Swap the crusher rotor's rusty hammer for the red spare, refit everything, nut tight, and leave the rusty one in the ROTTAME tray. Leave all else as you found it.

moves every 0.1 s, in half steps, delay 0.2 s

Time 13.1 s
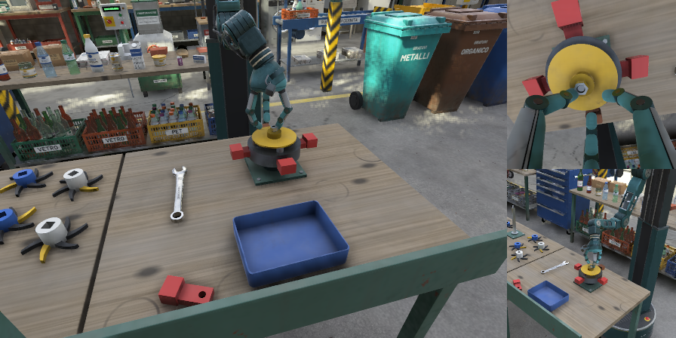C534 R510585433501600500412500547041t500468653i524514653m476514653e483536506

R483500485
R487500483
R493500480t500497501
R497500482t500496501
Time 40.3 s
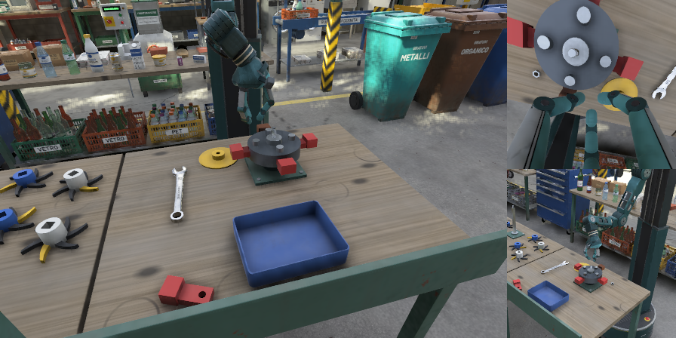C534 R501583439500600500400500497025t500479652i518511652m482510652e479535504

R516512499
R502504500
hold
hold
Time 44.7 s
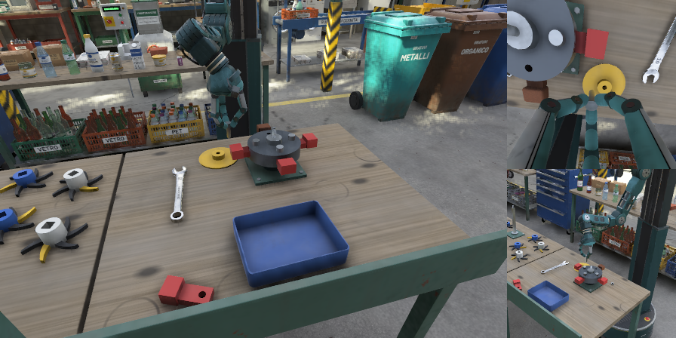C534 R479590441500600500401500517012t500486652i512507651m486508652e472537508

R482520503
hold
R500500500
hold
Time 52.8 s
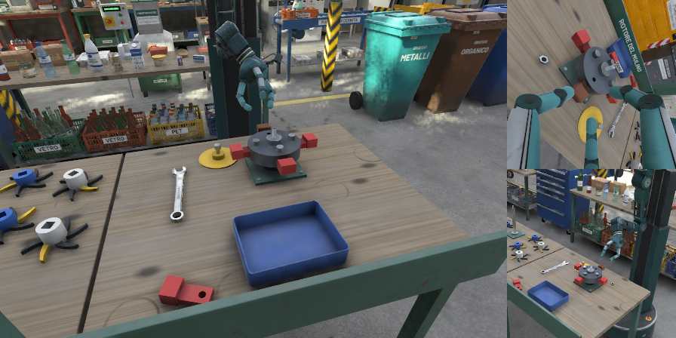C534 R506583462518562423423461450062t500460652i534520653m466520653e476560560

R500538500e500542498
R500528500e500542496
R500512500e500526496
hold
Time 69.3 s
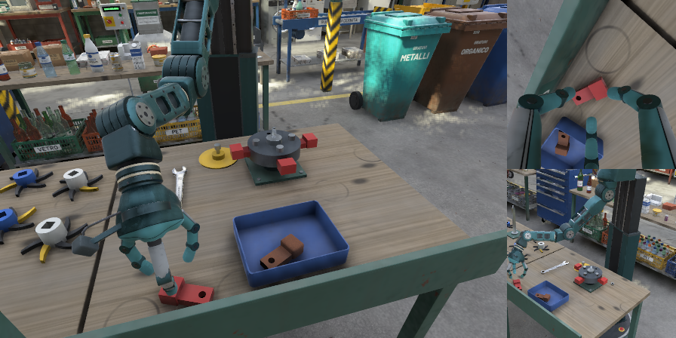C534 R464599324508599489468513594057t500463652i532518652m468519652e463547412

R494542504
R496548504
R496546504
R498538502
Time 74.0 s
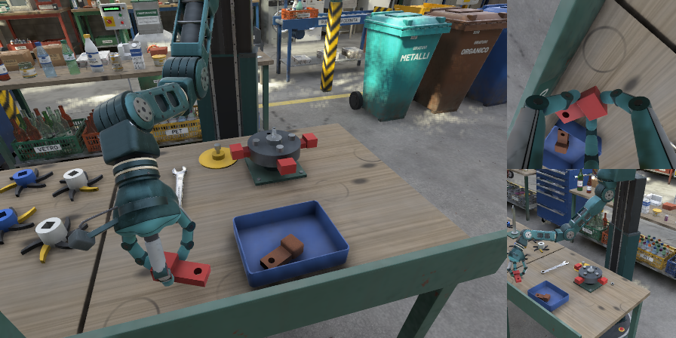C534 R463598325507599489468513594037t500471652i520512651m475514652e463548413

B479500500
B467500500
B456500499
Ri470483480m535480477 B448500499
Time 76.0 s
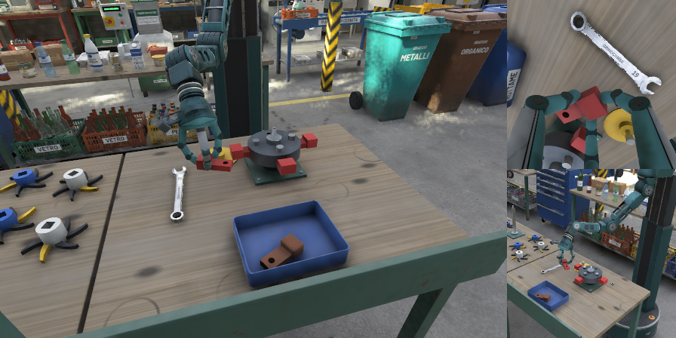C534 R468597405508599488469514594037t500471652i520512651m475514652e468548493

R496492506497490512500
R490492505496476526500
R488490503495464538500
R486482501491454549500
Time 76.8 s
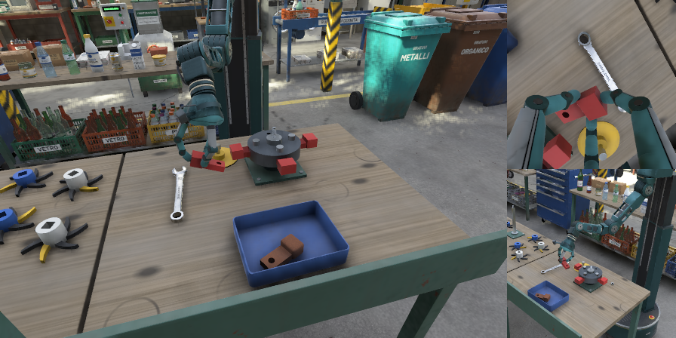C534 R464594404476595479435500576037t500471652i520512651m475514652e472550495

R505458488494446555500i471484481m535479476
R511456487496444552500
R519454487496444552500
R523454488496444552500
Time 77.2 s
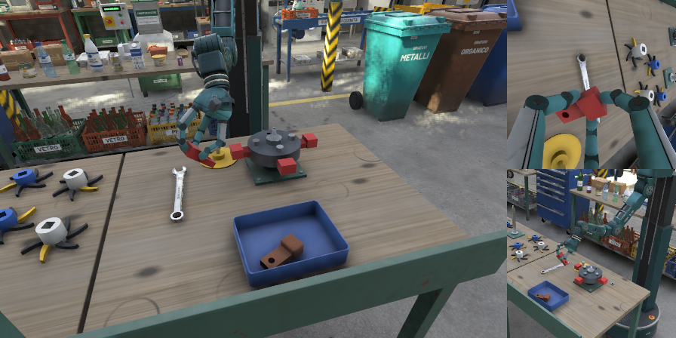C534 R463587402451577459416471546037t500471652i520511651m475514652e477553497

R531454490498444552500
R537452489498444552500
R544456493500442552500
R550460497502442552500
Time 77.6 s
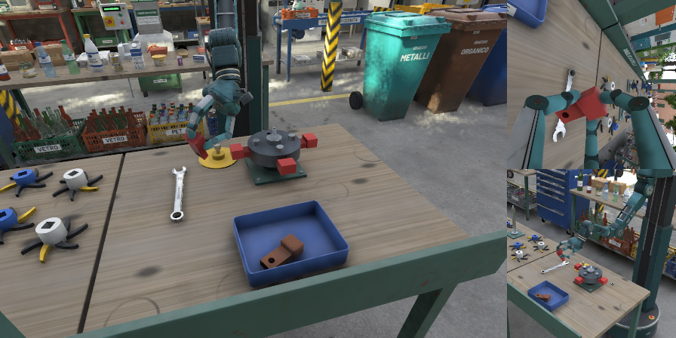C534 R468576398448555435422439511037t500471652i520511651m475514652e481555500

R556462500502442552500
R561468506502442552500
R561474514504442552500
R563478518506444552500
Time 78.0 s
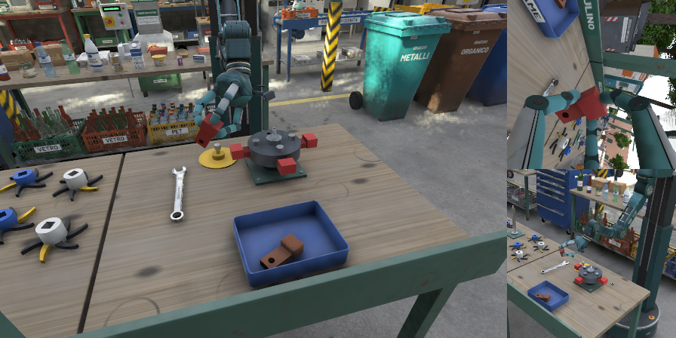C534 R479567396463537415453414483037t500471652i520511651m475514652e484557503

R564484524506444552500
R564490530508442552500
R563496536510442551500
R559498540510442551500
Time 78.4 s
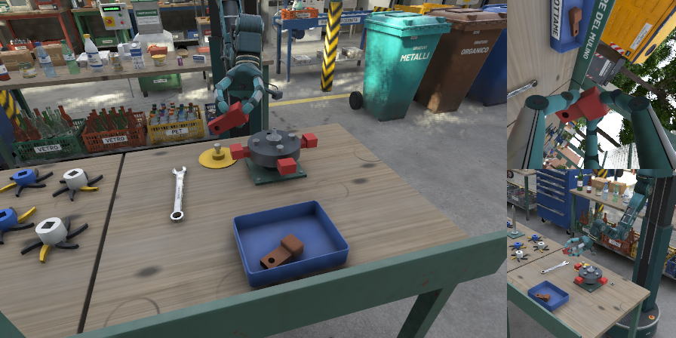C534 R493563400489531406500405469037t500471652i520511651m475514652e488559506

R555506546512442551500
R552510551512444551500
R544514557514444553500
R538518564516444553500t500528486i471484482m535478476
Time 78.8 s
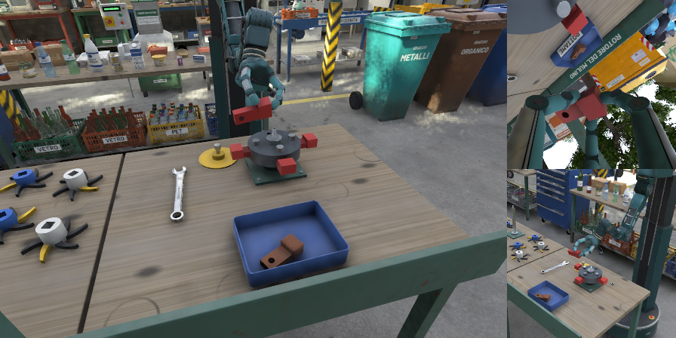C534 R507564408517540410548417472037t500471652i520511651m475514652e490561510

R529522568518444551500
R521524573520446551500
R511526577520446553500i471484482m535478476
R503530578522446553500i471484482m535478476
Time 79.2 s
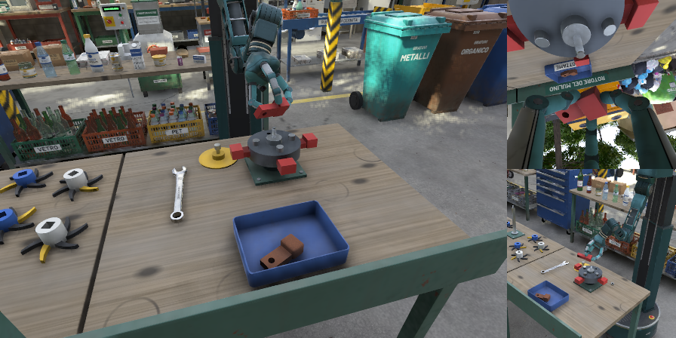C534 R516569422533560427584446493037t500471652i520512651m475514652e493562514

R494530581524448553500i471484482m535478476
R486530583526448552500i471484482m535478475
R476532584528450552500i471484482m535478475
R468538584529452550500i471484482m535478475
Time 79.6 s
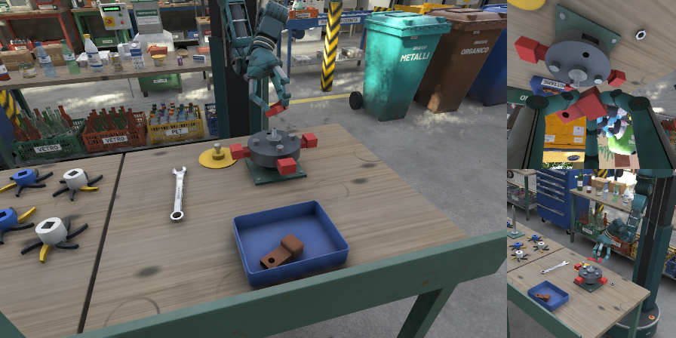C534 R517576440529583452595480523037t500471652i520512651m475514652e494565519

R462552583529452550500i471484482m535478475
R461564575527456546500i471484482m535478475
R471564552520472533500i471484482m535478475
R484554527511486515500i471484482m535478475
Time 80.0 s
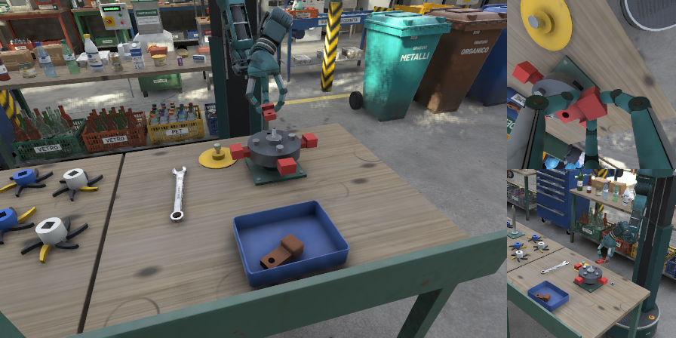C534 R510586458506598479583507556037t500471652i520512651m475514652e493568527

R493532509502494506500i471484482m535478475
Ri471484482m535478475
Ri471484482m535478475
Ri471484482m535478475
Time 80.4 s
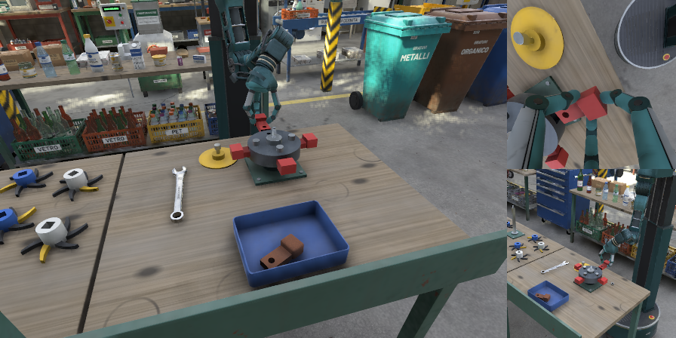C534 R505598466493599489572513568037t500471652i520512651m475514652e489571535

Ri471484482m535478475
R500498496500500498500m535478475
R499500492500502496500m535478475
R501500484m535478475
R503500480498500498500i471484482m535478475
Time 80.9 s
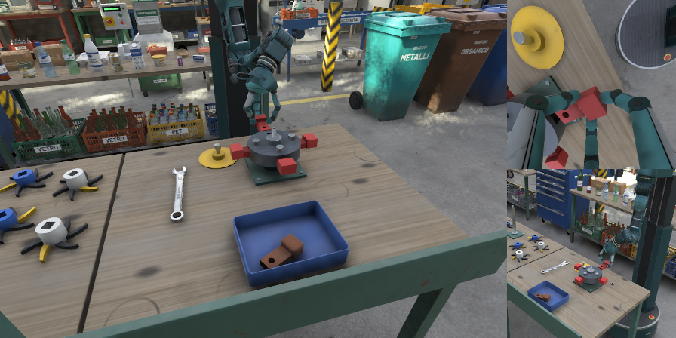C534 R505598466493599489572513568037t500471652i520512651m475514652e489571535

R504498478i471484483m535478475
R507496479i471484483m535478475
R505496484i471484482m535478475
R503494488i471484482m535478475
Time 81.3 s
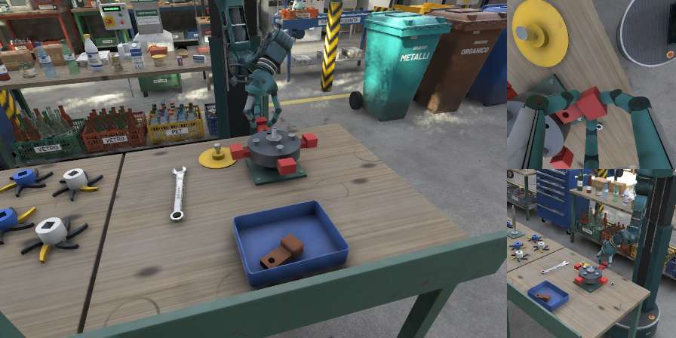C534 R506599461495599488573512568037t500471652i520512651m475514652e490570532

R501494492i471484482m535478475
Ri471484482m535478475
Ri471484482m535478475
Ri471484482m535478475
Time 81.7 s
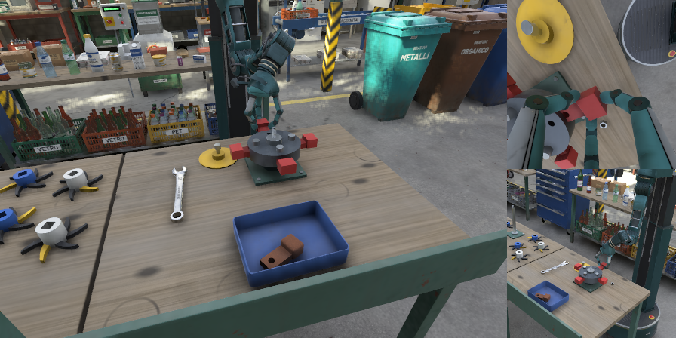C534 R506599459495599489573512568037t500471652i520512651m475514652e491569530

Ri471484483m535477475
R502496496i471485483m535477475
R503496488i471485483m535477475
R504494478i471484483m535477475
R506494474i471485483m535477475
R506494476i471484483m535477475
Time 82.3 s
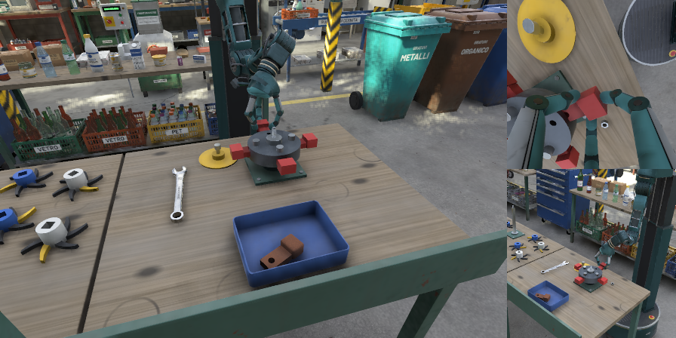C534 R507599457495599489573512568037t500471652i520512651m475514652e492569529

R507494481i471484482m535477474
R503494490i471484482m535477475
R502492496i471484482m535477475
Ri471484482m535477474
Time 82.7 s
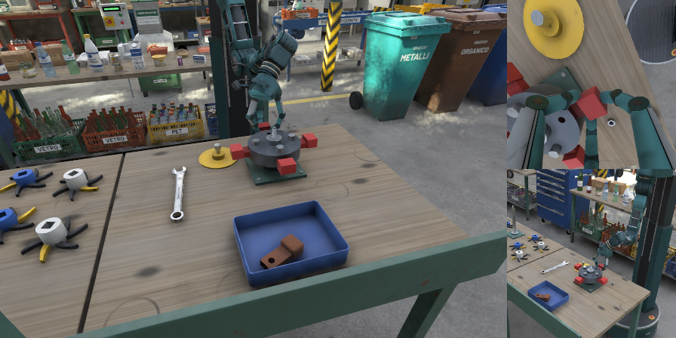C534 R508599452494599489573512568037t500471652i520512652m475514652e494567525

Ri471484482m535477474
R500496500t500521491i477488488m528482483
Rt500508498i492496497m510493496
Rt500499500i501500500m499500500
Rt500499500
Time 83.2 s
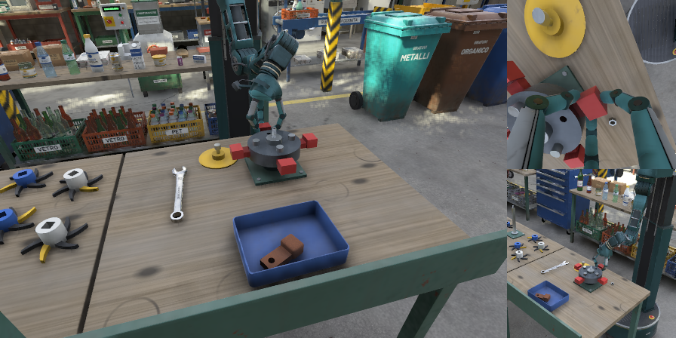C534 R508599452495599489573512568037t500471652i520512652m475515652e494567525

Rt500499500i501501500m499501500
R500500500t500498499i501500499
Rt500494500i505503500m496502500
Rt500493500i510506500m495503500
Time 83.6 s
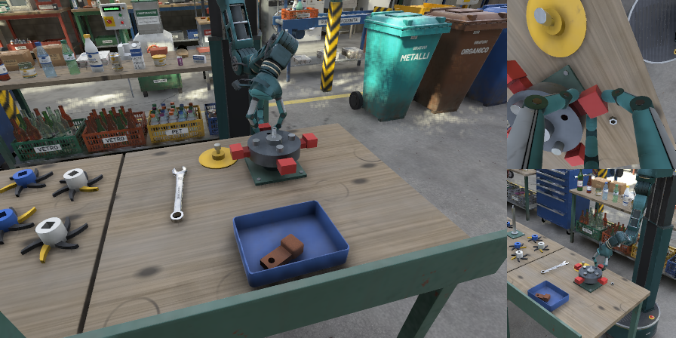C534 R508598452495599488573512568043t500469652i524514653m473516653e494567525

Rt500496501i509505500
Ri505503500
R500500502i501501500
R500492502
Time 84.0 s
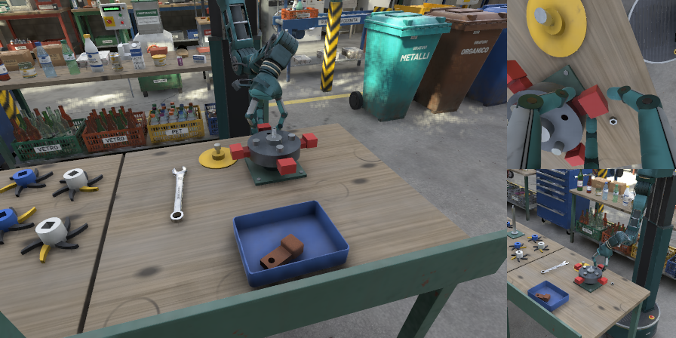C534 R508598452495599488573512568057t500462652i532519652m468518653e494567524

R500480500
R500466500
R500458500
R500464500
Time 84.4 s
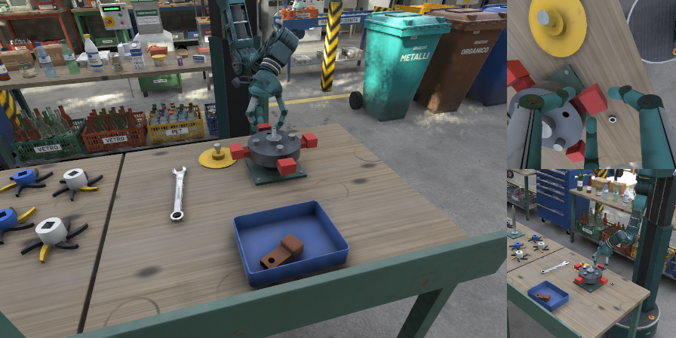C534 R508595452495599488573512568058t500463653i533519652m468519653e494567524

R500474500
hold
R500496500
hold
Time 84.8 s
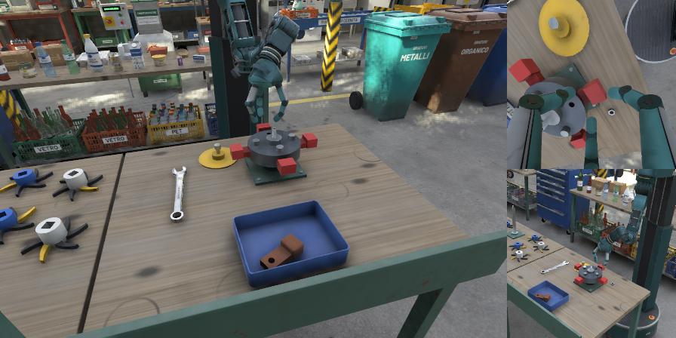C534 R508588452495599488573512568058t500463653i533519652m468519653e495565521

hold
hold
hold
R498502500
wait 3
R484500495502504500500t500506500i495497500m505497500
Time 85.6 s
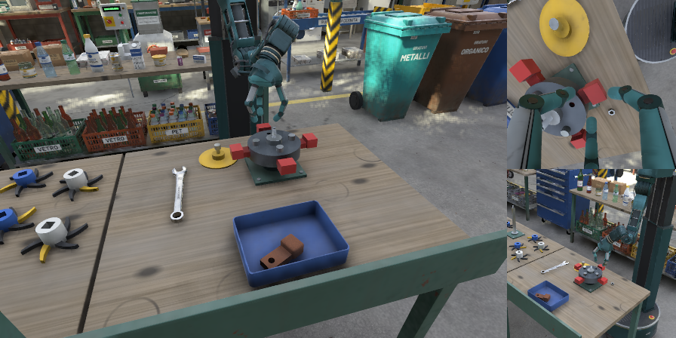C534 R508589452495599488573512568058t500463653i533519652m468519653e495565521

R465502488504506498500t500512500i491495500m510494500
R440506480506506496500t500513500i490494500m511494500
R420510475508506495500t500506500i491495500m505497500
R410510474508508495500t500504500i496498500m505497500
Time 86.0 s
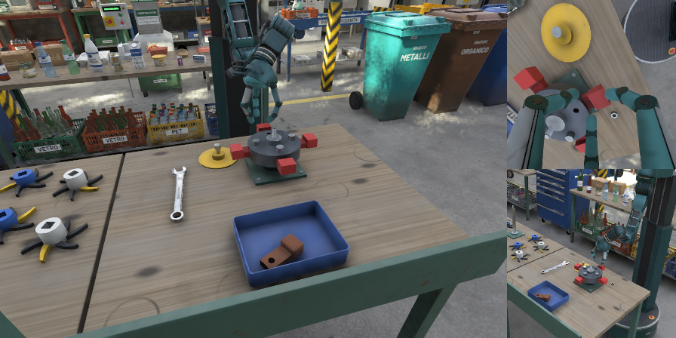C534 R503589450496599490575510566043t500471653i527516652m474515653e494565520

R408512474506508498500t500503499i498499499m503498499
R410516474506508498500t500507497i494497497m508495496
R416520476506508498500t500501500i499499500m501499500
R437522480504508498500t500498501
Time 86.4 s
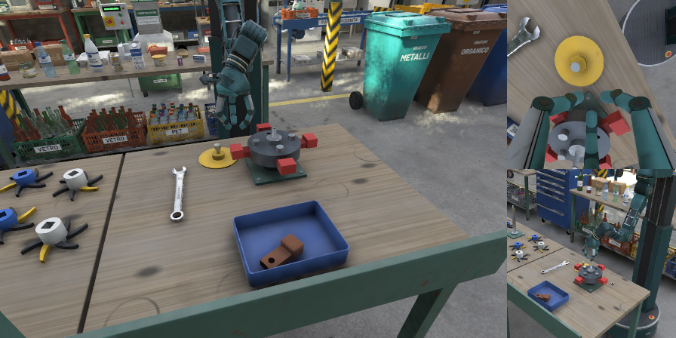C534 R483592445498600496578504562029t500478652i521512652m480512652e487565516

R461520489504506498500
R484512495
R496504498
R500500500
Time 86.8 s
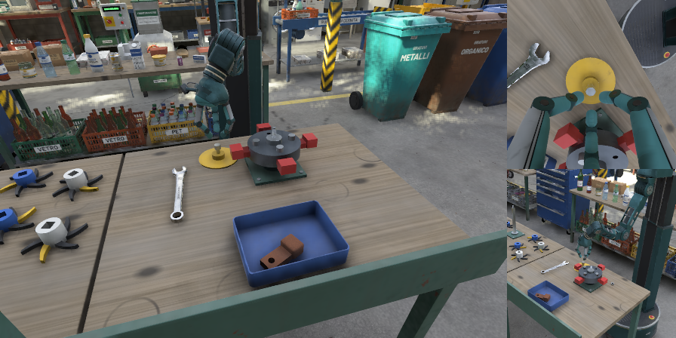C534 R471596441501600500581499558028t500477652i520511652m481511652e481563513

hold
R500502500
R500514500
R502526502
R502536502
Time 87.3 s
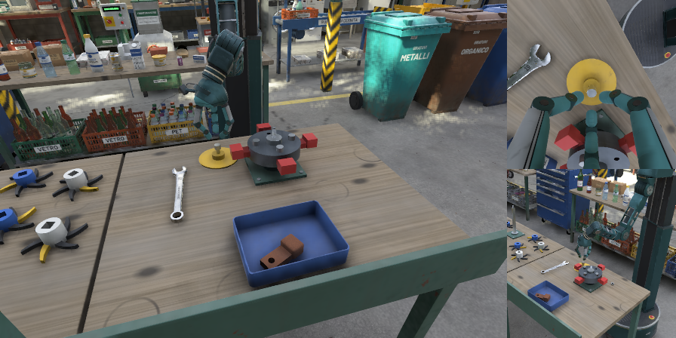C534 R471597441500600500581500558028t500477652i520511652m481511652e481563513

R500538500
R500532500
R500520500
R500510500
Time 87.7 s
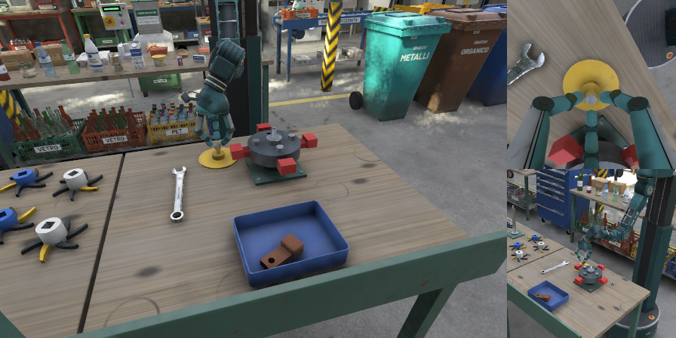C534 R471604441500600500581500558028t500477652i520511652m481511652e481564515

hold
hold
hold
Rt500505500i496498500m504497500
hold
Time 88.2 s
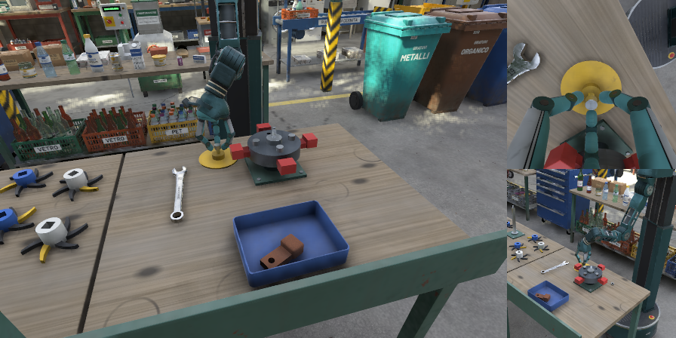C534 R471606441500600500581500558028t500477652i520511652m481511652e481565516

Rt500505500i496498500m505497500
Rt500505500i496498500m505497500
Rt500505500i496498500m505497500
Rt500500499i496498500m500500499
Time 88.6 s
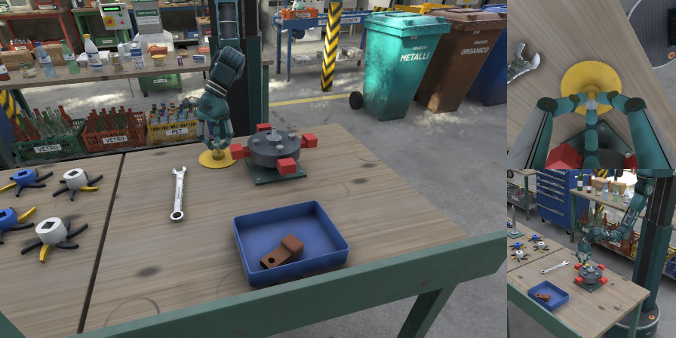C534 R471606441500600500581500558018t500482653i516509652m485509653e481565516

Rt500506497i493496496m509495495
Rt500517491i480489487m522487486
Rt500522488i476486483m526485482
Ri477487484
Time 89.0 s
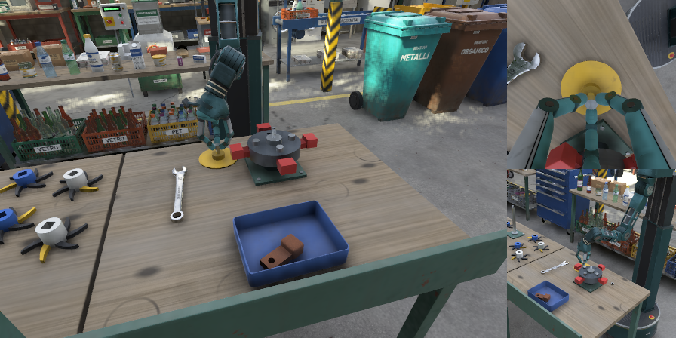C534 R471606441500600500581500558015t500484652i514508652m486508652e481565516

Rt500520489
Rm524486483
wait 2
R500492500
R500482500
R500464500
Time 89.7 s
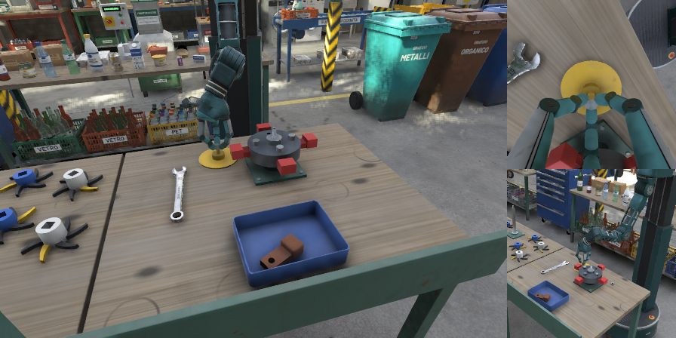C534 R471606441500600500581500558013t500485652i513508652m487507652e481565516

R504450502500498500500
R524436498500496500500t500521488i476486483m526485482
R546430497500494500500t500524486i473484480m528483478
R566432495500494500500t500526484i471483477m531481475
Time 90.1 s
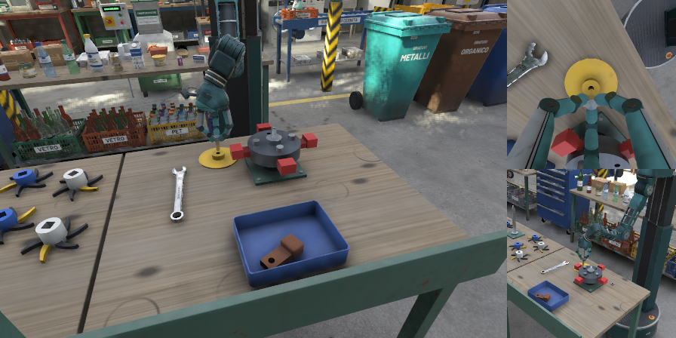C534 R472598442500600499581500559013t500485652i513508651m487507652e481564514

R580442495502494500500t500527483i469482475m532481473
R588450494502492500500m532481473
R592458496500492500500m532481474
R594468496500492500500
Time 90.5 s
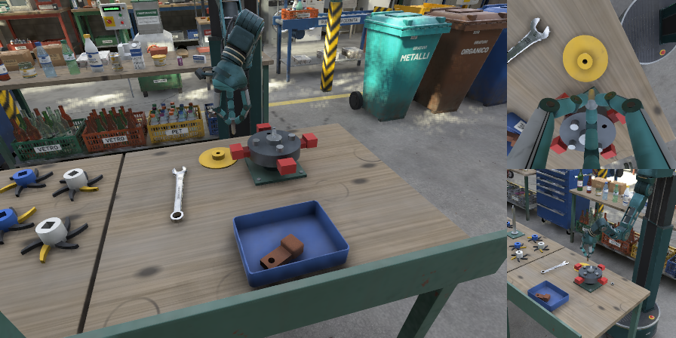C534 R487584440500600499578500563012t500485652i513507651m488507652e487560508

R592480494500492500500
R570500495500492500500
R542516497
R518516499500498498500
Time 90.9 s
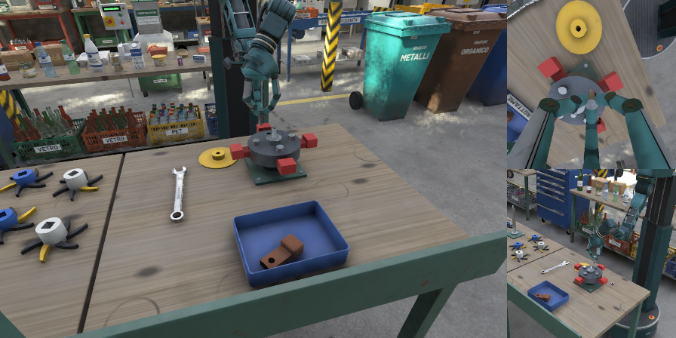C534 R507578439499600499574501567012t500485652i513507651m488507652e497555504

hold
Rt500525485i472483478m529482477
Rt500520489i478487485m523485484
Ri478487485m523485484
